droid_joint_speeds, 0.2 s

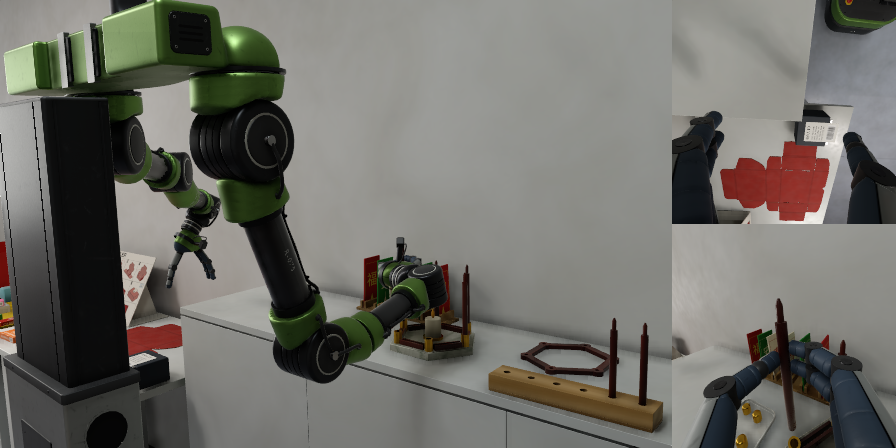R joints -1 14 90 87 -74 14, 692 -21 191, 82 58 1, 58 -82 0, 6, tips 0 -11 145, 12 12 147, -12 12 146. L joints 42 73 3 154 106 138, 529 683 85, 0 0 -100, -100 0 0, 126, tips 0 75 145, 12 -74 147, -12 -74 147. Torso joints 761. Base. Camera -490 -996 509, 70 70 -14, 71 -71 -3

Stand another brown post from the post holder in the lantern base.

[0.00, 0.00, -0.05, 0.02, 0.00, -0.05, 1.00, 0.000, 0.000, 0.000, 0.000, 0.000, 0.000, 0.000, 0.000, 0.000, 0.00, 0.01, -0.03, 0.00, -0.01, 0.01, 0.00, 0.000, 0.000, 0.000, 0.000, 0.000, 0.000, 0.000, 0.000, 0.000, 0.000, 0.000, 0.000, 0.00]
